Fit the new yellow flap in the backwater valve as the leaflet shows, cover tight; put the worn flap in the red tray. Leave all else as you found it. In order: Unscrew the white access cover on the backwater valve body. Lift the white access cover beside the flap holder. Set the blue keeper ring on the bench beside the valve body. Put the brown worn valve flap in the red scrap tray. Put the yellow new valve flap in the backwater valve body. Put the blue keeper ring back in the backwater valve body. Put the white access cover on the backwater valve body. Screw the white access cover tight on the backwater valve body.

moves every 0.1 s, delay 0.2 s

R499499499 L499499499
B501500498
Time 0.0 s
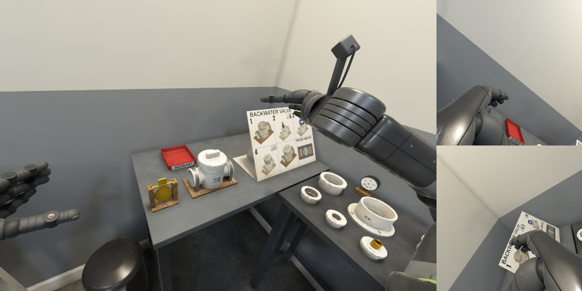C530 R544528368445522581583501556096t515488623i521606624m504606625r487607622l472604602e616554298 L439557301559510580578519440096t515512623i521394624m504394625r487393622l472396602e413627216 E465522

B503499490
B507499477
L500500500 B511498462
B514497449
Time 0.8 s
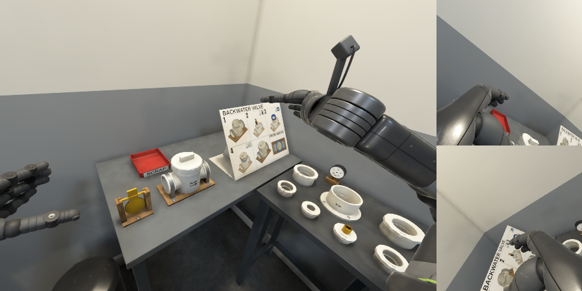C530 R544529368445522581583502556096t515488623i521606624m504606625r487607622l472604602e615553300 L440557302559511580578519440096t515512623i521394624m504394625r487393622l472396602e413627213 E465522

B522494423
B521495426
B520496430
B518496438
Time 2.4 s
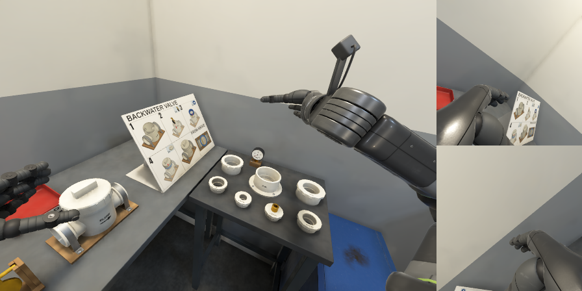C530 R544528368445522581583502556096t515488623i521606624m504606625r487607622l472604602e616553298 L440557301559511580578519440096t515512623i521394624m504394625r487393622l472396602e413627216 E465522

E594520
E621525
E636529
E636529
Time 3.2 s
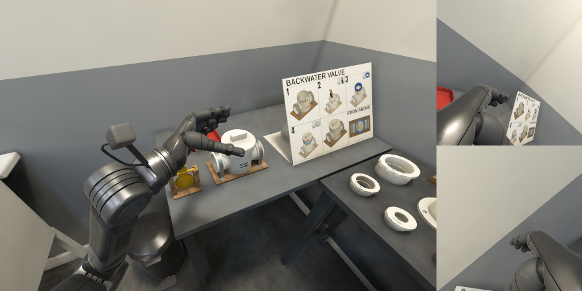C541 R630524295519522596598501481096t515488623i521606624m504606625r487607622l472604602e631549194 L509553322598511514512519403096t515512623i521394624m504394625r487393622l472396602e429623281 E511531

hold
hold
hold
hold
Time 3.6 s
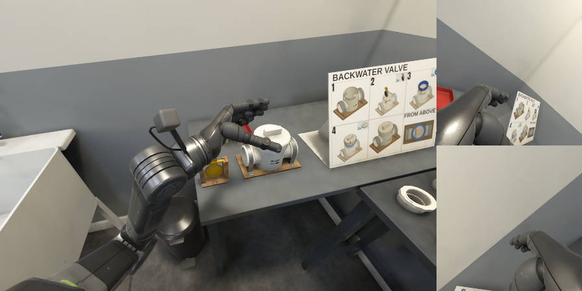C542 R637524278530522593595501469096t515488623i521606624m504606625r487607622l472604602e626549178 L521552321599511502500519402096t515512623i521394624m504394625r487393622l472396602e436623289 E518533

hold
hold
hold
hold
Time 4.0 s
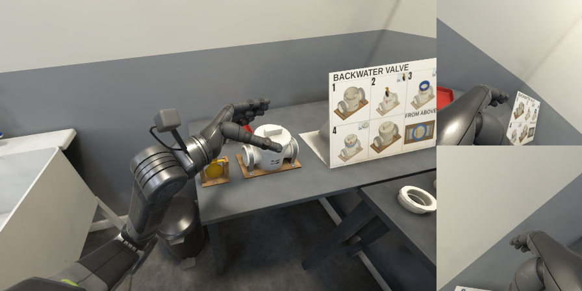C542 R637524278531522593595501468096t515488623i521606624m504606625r487607622l472604602e626549178 L521552320599511502500519402096t515512623i521394624m504394625r487393622l472396602e436623290 E518533

hold
hold
hold
hold
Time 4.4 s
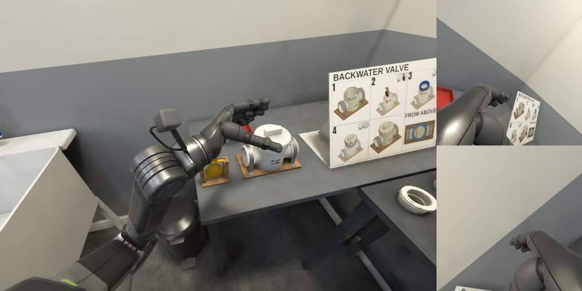C542 R637524278531522593595501468096t515488623i521606624m504606625r487607622l472604602e626549178 L521552320599511502500519402096t515512623i521394624m504394625r487393622l472396602e436623290 E518533

hold
L498500503504501502500
L497501507508502505500
L497502511513503508500
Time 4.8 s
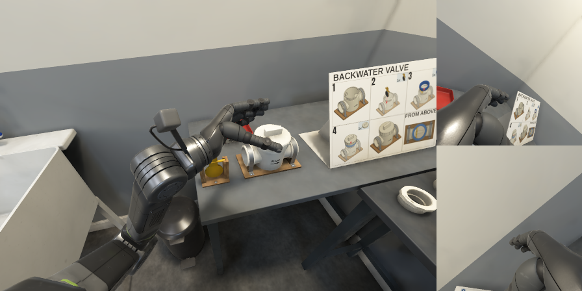C542 R637524278531522593595501468096t515488623i521606624m504606625r487607622l472604602e626549178 L521552320599511502500519402096t515512623i521394624m504394625r487393622l472396602e436623290 E518533

L497502513515504510500
L497502514516504511500
L496502514515503512500
L496503513515502512500
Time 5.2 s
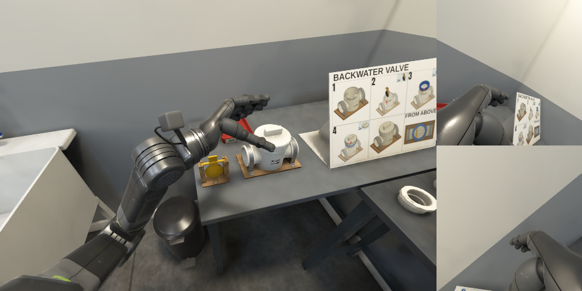C542 R637524278530522593595501468096t515488623i521606624m504606625r487607622l472604602e626549178 L520554325598522500492536407096t515512623i521394624m504394625r487393622l472396602e428619293 E518533

L497503513515502512500
L497503513515502512500
L496502514515501513500
L496502513514500513500
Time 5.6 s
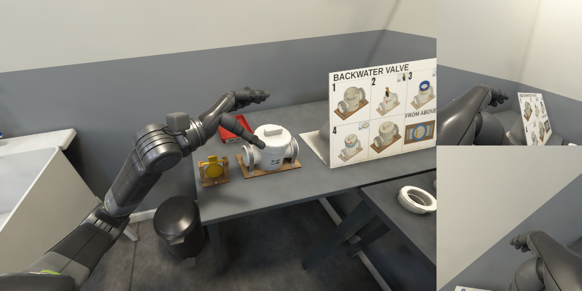C542 R638524278531522593595502468096t515488623i521606624m504606625r487607622l472604602e626549178 L519556330593537503482552416096t515512623i521394624m504394625r487393622l472396602e419611298 E518533

L497502512514500514500
L497503513514499514500
L497503512514499514500
L498503512514498514500
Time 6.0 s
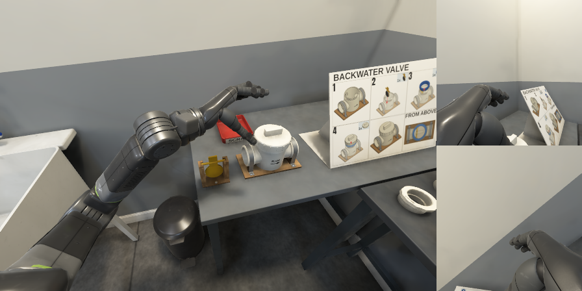C543 R638524278531522593595501468096t515488623i521606624m504606625r487607622l472604602e626549178 L518558336584552512471563428096t515512623i521394624m504394625r487393622l472396602e413603302 E518533

L498503512514497514500
L498503513514496514500
L498504513513496514500
L498504512513495514500
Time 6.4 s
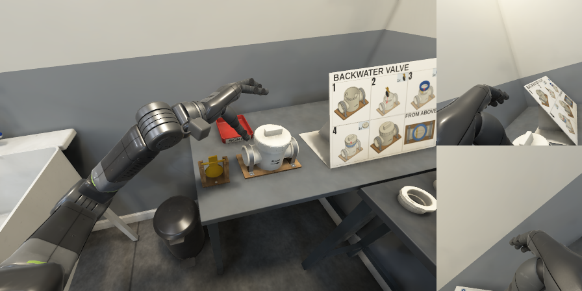C543 R638524278531522593595501468096t515488623i521606624m504606625r487607622l472604602e626549178 L517560341573564525460569440096t515512623i521394624m504394625r487393622l472396602e411596305 E518533

L498504511513495513500
L498503510511495511500
L498502508508496508500
L498501504505497505500
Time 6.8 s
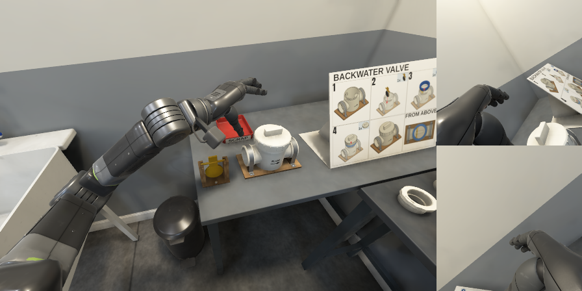C543 R638524278531522593595501468096t515488623i521606624m504606625r487607622l472604602e626549178 L517562347558570542451571450096t515512623i521394624m504394625r487393622l472396602e412591308 E518533

hold
hold
hold
L499499500
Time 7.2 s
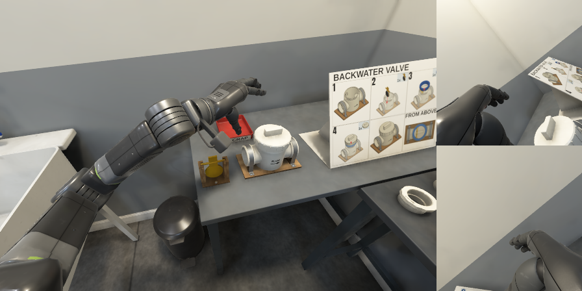C543 R638524278530522593595501468096t515488623i521606624m504606625r487607622l472604602e626549178 L516563349552571548448571452096t515512623i521394624m504394625r487393622l472396602e413590309 E518533

hold
hold
hold
hold
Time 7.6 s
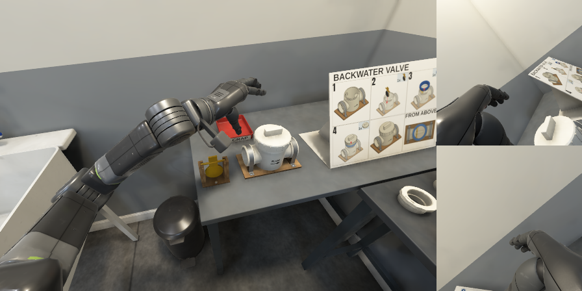C543 R638524278530522593595501468096t515488623i521606624m504606625r487607622l472604602e626549178 L516563349552571548448571452096t515512623i521394624m504394625r487393622l472396602e413590309 E518533

Lt504498501i500498499
Lt531479502i501490496m500493499r500498499
Lt555449491i503474485m500482496r499488496l498496498
Lt553422471i505467477m500469489r497480491l494491493
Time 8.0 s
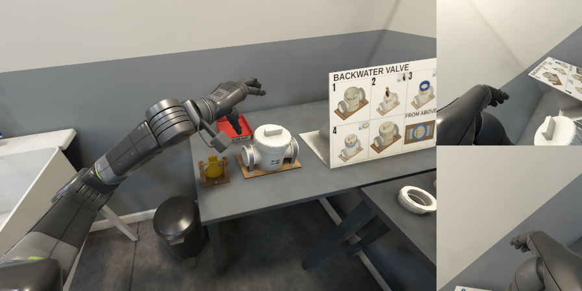C543 R638524278531522593595501468096t515488623i521606624m504606625r487607622l472604602e626549178 L516563349552571548448571452096t518511624i521394624m504394625r487393622l472396602e413590309 E518533

Lt519413454i505473478m500464480r496468480l490485487
Lt489434461i503483483m500476485r496476483l491485485
Lt480464478i501493492m501488490r498487488
Lt489489494i499499499m501495496r499499499l497497496
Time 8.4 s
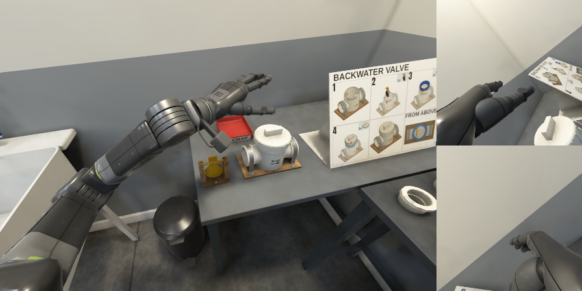C543 R638524278531522593595501468096t515488623i521606624m504606625r487607622l472604602e626549178 L516563349552571548448571452047t577421589i526362603m504356610r484364607l465386595e413590309 E518533

Lt494503504i494519516m500515511r500506505l498497497
Lt492518511i491552527m499564520r502541520l501517511
Lt484531511i493578522m500598492r505585505l509556511
Lt473541503i497565507m502583456r507590463l515577484
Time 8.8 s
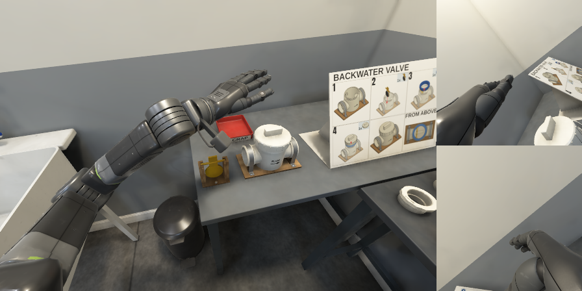C543 R638524278531522593595501468096t515488623i521606624m504606625r487607622l472604602e626549178 L516563349552571548448571452022t559402580i522371611m504359613r483363606l461381590e413590309 E518533

Lt472538496m506540452r505555449l513557458
Lt479526493i499511498m503508477
Lt490512495i500503499m500502493r500502489l503502482
Lt494503496i500501500m500501498r500500494l501500495
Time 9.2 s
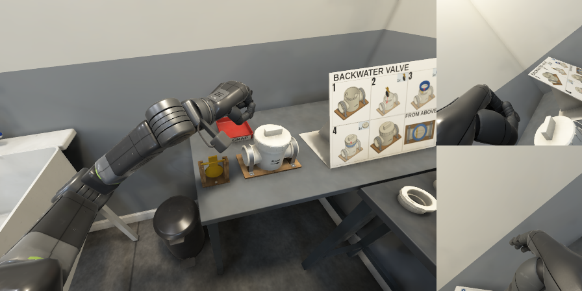C543 R638524278531522593595501468096t515488623i521606624m504606625r487607622l472604602e626549178 L516563349552571548448571452000t531447586i517451625m506456578r490460575l476461570e413590309 E518533

Lt497502498
L500499500500501500500i500502499
L504500503498504502500l500500499
L510501507497507504500
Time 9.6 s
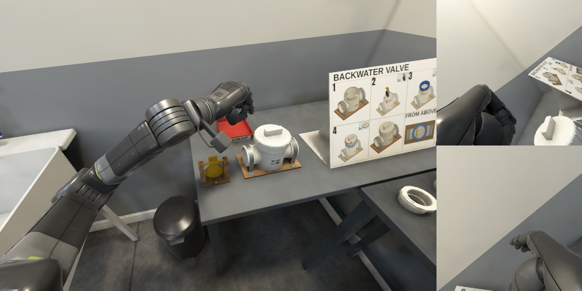C543 R638524278531522593595501468096t515488623i521606624m504606625r487607622l472604602e626549178 L516563349552571548448571452000t522455581i517452625m506457575r490460566l478461560e413590309 E518533

L516502511495511506500
L519504514494514508500i500498501
L519505515494515509500
L518506514495515509500
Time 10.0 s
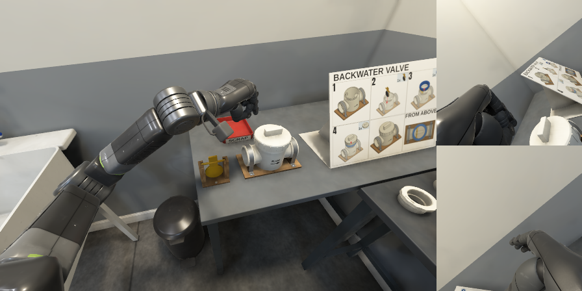C543 R638524278531522593595501468096t515488623i521606624m504606625r487607622l472604602e626549178 L521564352552576538439565455000t521456581i518455624m506457575r490460566l478461560e415587312 E518533

L517507512495516508500e516481511
L515508511496516509500
L514510510496515509500
L512513508497515510500
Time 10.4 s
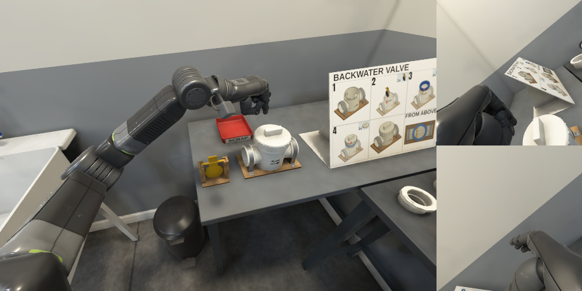C543 R638524278531522593595502468096t515488623i521606624m504606625r487607622l472604602e626549178 L528568357548585521422553465000t521456581i518453624m506457575r490460566l478461560e421579317 E518533

L510515507497515510500
L508517505498515510500
L504519502499512507500
L501521500500508505500
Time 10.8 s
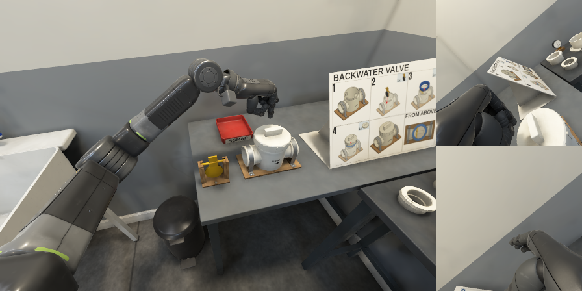C543 R638524278531522593595502468096t515488623i521606624m504606625r487607622l472604602e626549178 L533573360539592508410540481000t521456581i518453624m506457575r490460566l478461560e430574320 E518533

L499520500500504503500
L499516500
L499509500
hold
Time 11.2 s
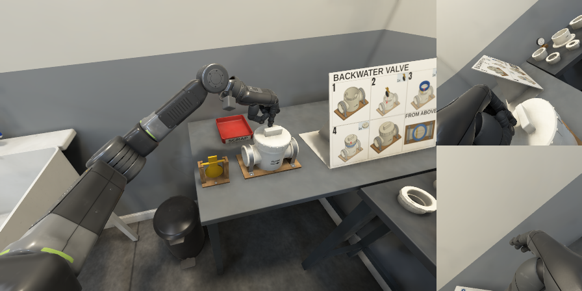C543 R637524278531522593595501468096t515488623i521606624m504606625r487607622l472604602e626548178 L534582360534594504406534490000t521456581i518453624m506457575r490460566l478461560e435575320 E518533

hold
hold
hold
L498499499
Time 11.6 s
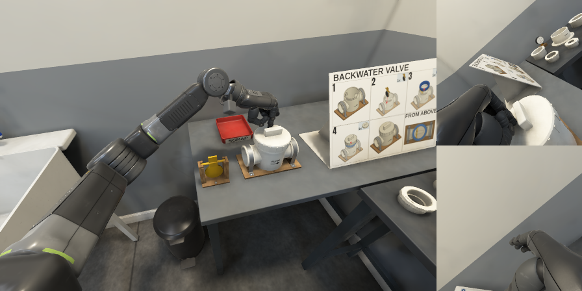C543 R637524278531522593595501468096t515488623i521606624m504606625r487607622l472604602e626548178 L534583360534594504406534490000t521456581i518453624m506457575r490460566l478461560e435576320 E518533

L497498499
hold
hold
hold
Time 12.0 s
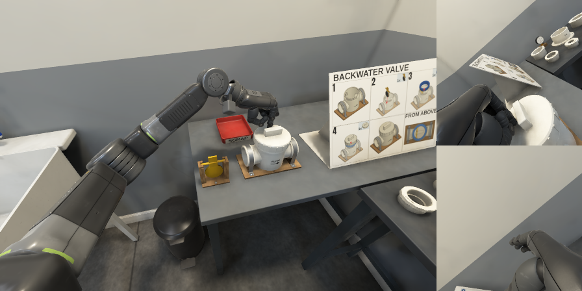C543 R637524278531522593595501468096t515488623i521606624m504606625r487607622l472604602e626548178 L534583360534594504406534490000t521456581i518453624m506457575r490460566l478461560e434577320 E518533

hold
hold
L492499493
L487499486500500499500
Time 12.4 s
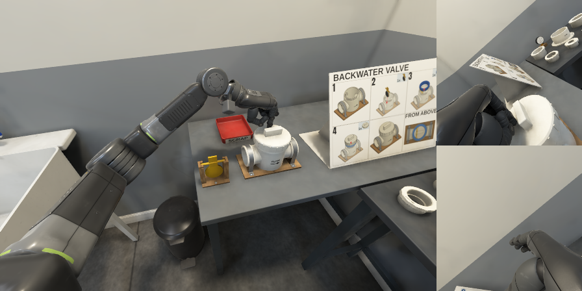C543 R637524278531522593595501468096t515488623i521606624m504606625r487607622l472604602e626548178 L534583360534594504406534490000t521456581i518453624m506457575r490460566l478461560e434576320 E518533

L489499478
L499499474
L511498475i500502499
L521498482
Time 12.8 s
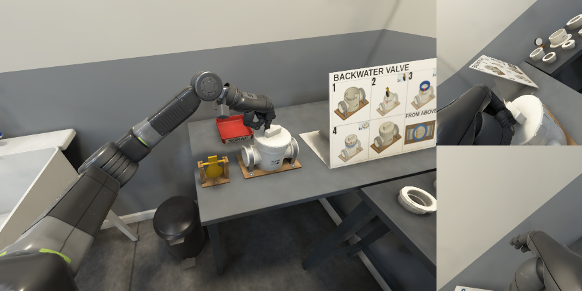C543 R637524278530522593595501469096t515488623i521606624m504606625r487607622l472604602e626548177 L531583353534594504407535489000t521456581i517453624m506457575r490460566l478461559e429578318 E518533

L526498496e520494505
L525499507i500498501
L516499519
L506499525i499497501
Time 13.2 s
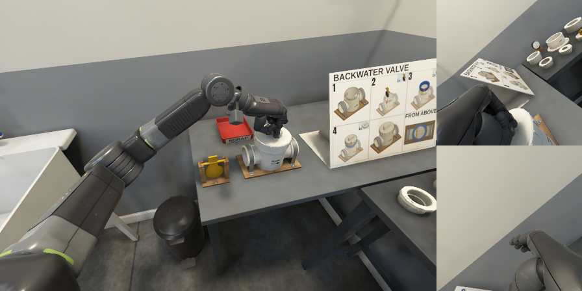C542 R638524278531522593595501468096t515488623i521606624m504606625r487607622l472604602e626548178 L538583350534594504407534490000t521457581i518456623m506457575r490460566l478461560e433578320 E518533

L491498525i499495502
L481498521
L474498510i499496501
L472498498
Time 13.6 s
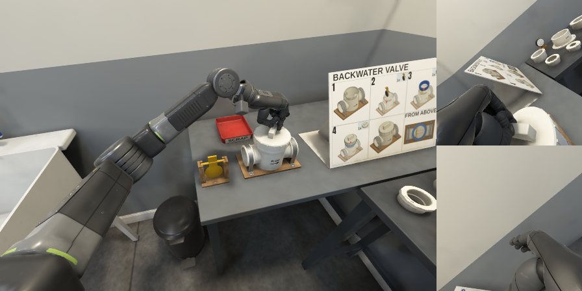C543 R637524278530522593595502468096t515488623i521606624m504606625r487607622l472604602e626549178 L540583358534594504407534490000t521456581i517452625m506457575r490460566l478461560e439576321 E518533

L477498485i499499500
L485498476i501506498
L499498472
L511498472
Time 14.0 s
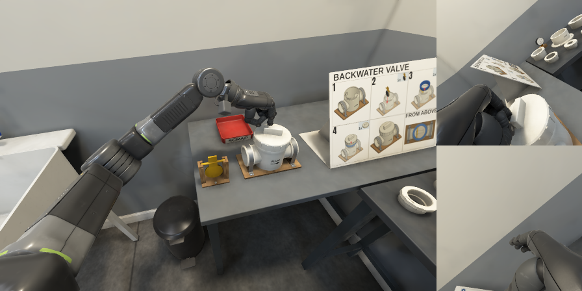C543 R637524278530522593595501469096t515488623i521606624m504606625r487607622l472604602e626549178 L531582357534594505407535489000t521456581i516445626m506457575r490460566l478461559e431577319 E518533

L521498482i500502500
L526498494i499497501
L524499508i499498501
L518499518
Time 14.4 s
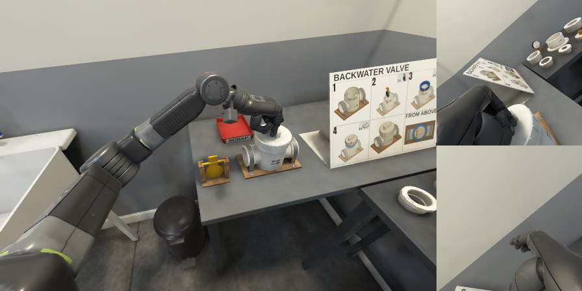C542 R638524278531522593595501468096t515488623i521606624m504606625r487607622l472604602e626548178 L537582349534594504407534490000t521456581i518457623m506457575r490460566l478461559e433578320 E518533

L505499525i499497501
L493497525i499497501
L481497520i499497501e492495501
L474498511
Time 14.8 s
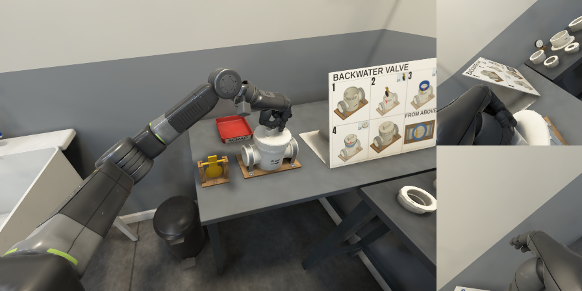C543 R637524278531522593595502468096t515488623i521606624m504606625r487607622l472604602e626549178 L541582356534594504407534490000t521456581i517454624m506457575r490460566l478461559e439576321 E518533

L472499497
L476499486
L486499476
L497498472
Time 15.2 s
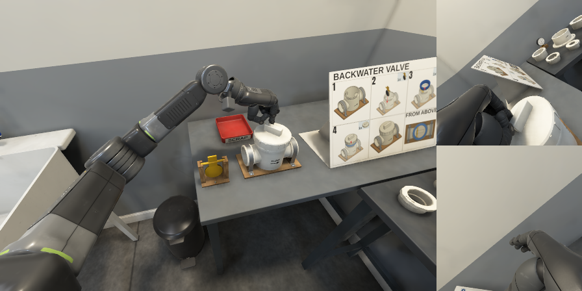C543 R637523278530522593595501469096t515488623i521606624m504606625r487607622l472604602e626549178 L532581359534594504407535489000t521456581i516447626m506457575r490460566l478461559e434575320 E518533

L510498474i500504499
L521498481i500503499
L526499494
L525499507i499498501
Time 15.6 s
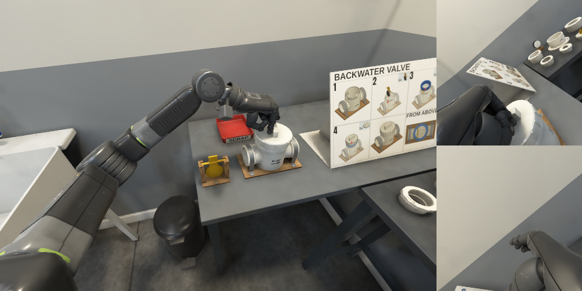C543 R637523278531522593595501468096t515488623i521606624m504606625r487607622l472604602e626548178 L533581350534594504407535489000t521456581i518454624m506457575r490460566l478461559e429577319 E518533

L517499518i499496501
L507498524
L493498525
L484498521500499500500i499494502
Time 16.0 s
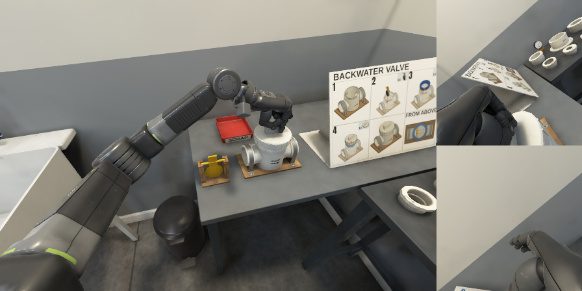C543 R638524278531522593595502468096t515488623i521606624m504606625r487607622l472604602e626549178 L541581353534594504407534490000t521457581i518456623m506457575r490460566l478461559e438576321 E518533

L486494512500500503500i499495502
L493487504499500507500i499497501
L501479498499500512500i500499500
L502477496498500515500i500501500
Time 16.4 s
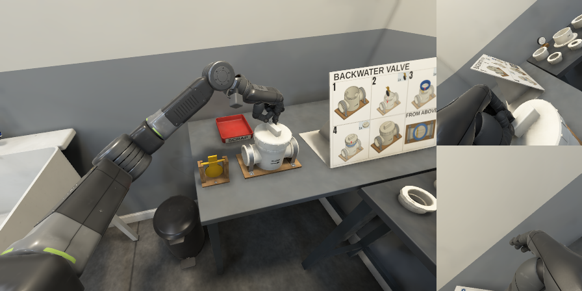C543 R637523278530522593595501469096t515488623i521606624m504606625r487607622l472604602e626549178 L537580361532595504406532489000t521456581i517451625m506457575r490460566l478461559e439574321 E518533

L500480490498500517500e519463503
L498486485498500517500
L496492484499500513500
L497495487499500510500
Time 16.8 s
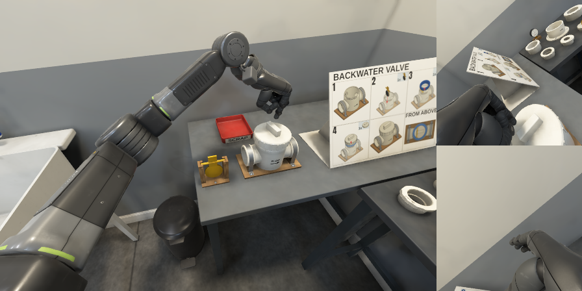C543 R637524278531522593595502468096t515488623i521606624m504606625r487607622l472604602e626549178 L537573358512599501401512489000t521456581i517452625m506457575r490460566l478461559e446562323 E518533

L497498492
hold
hold
hold
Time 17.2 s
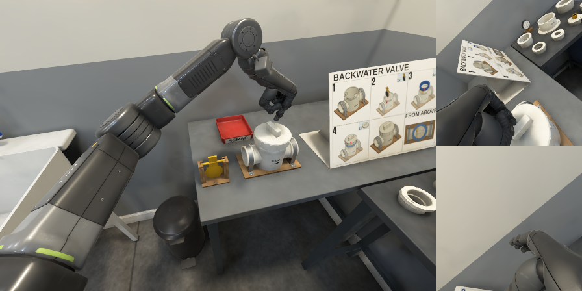C543 R637524278530522593595501468096t515488623i521606624m504606625r487607622l472604602e626549178 L536571354500600500401500489000t521456581i517452625m506457575r490460566l478461559e449556323 E518533

hold
Lt499499507i499491502m499500503
Lt498507527i500478504m499498520
Lt496530541i501460503m498478541
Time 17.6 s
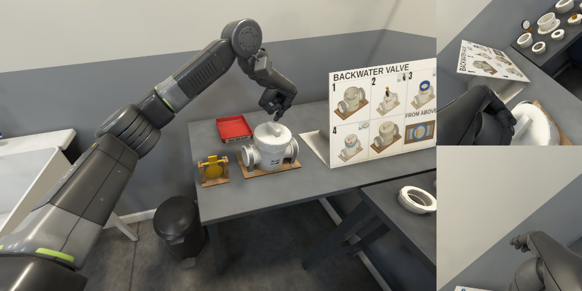C543 R637524278530522593595501468096t515488623i521606624m504606625r487607622l472604602e626549178 L536572354500600500401500489000t521456581i517452625m506457575r490460566l478461559e449556323 E518533

Lt495553533i506455499m500445544l501500500
Lt496548515i505470497m501447527
Lt498525502i505482496m502461508
Lt499510498m501483500
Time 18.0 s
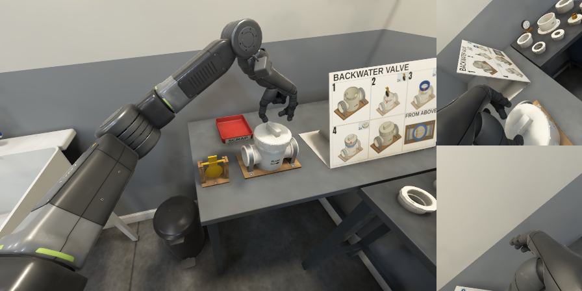C543 R637524278531522593595501468096t515488623i521606624m504606625r487607622l472604602e626549178 L536572354500600500401500489066t516494625i520406627m505421623r490460566l478461559e449556323 E518533

Li502494498
hold
Lm500499500
hold
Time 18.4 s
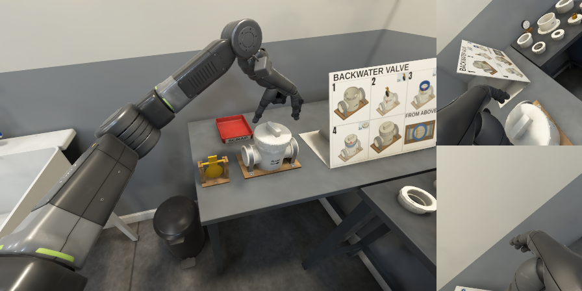C543 R637524278531522593595501468096t515488623i521606624m504606625r487607622l472604602e626549178 L536572354500600500401500489096t515512623i523395625m506394625r490460566l478461560e449556323 E518533

hold
hold
hold
hold
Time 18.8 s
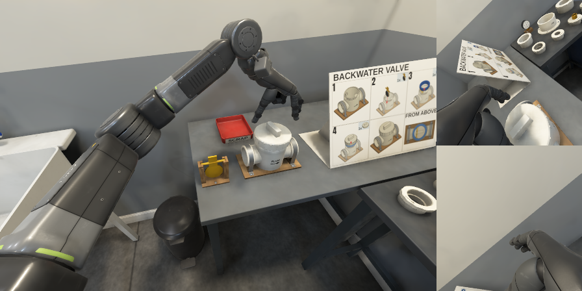C543 R637524278530522593595501468096t515488623i521606624m504606625r487607622l472604602e626549178 L536572354500600500401500489096t515512623i524396625m506394625r490460566l478461560e449556323 E518533

L499499499500499500500t500495502i500505501m500505500
L499500499500497500500t500490502i500510501m500510500
L499501499500495500500t500489501i500509500m500512500
L499503500500494500500t500488500i500505499m500512500
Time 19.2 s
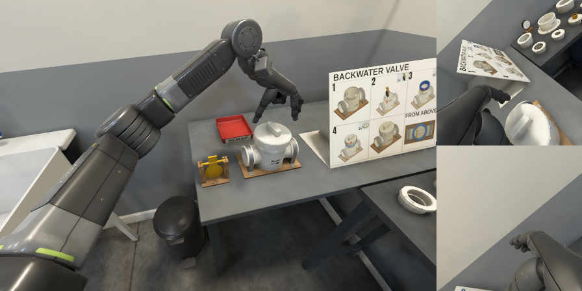C543 R637524278530522593595501468096t515488623i521606624m504606625r487607622l472604602e626549178 L536572354500600500401500487092t515507624i523403627m506399625r490460566l478461560e449556323 E518533

L499503500500494500500t500490500i500507499m500512500
L499503499501494500500t500489500i500509500m500512500
L499503499500493500500t500489500i500510500m500512500
L499504499500493500500t500490500i500510500m500512500
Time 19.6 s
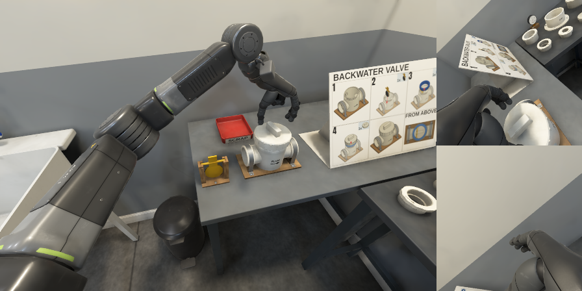C543 R637524278530522593595501468096t515488623i521606624m504606625r487607622l472604602e626549178 L536573354500600500402500480068t515495625i523411626m506413625r490460566l478461560e448557323 E518533

L498504499500493500500t500490500i500510500m500512500
L498503499501493500500t500491500i500512500m500505500
L498503499500493500500t500492500i500506500m500504500
L499503500500493500500t500497500i500505500
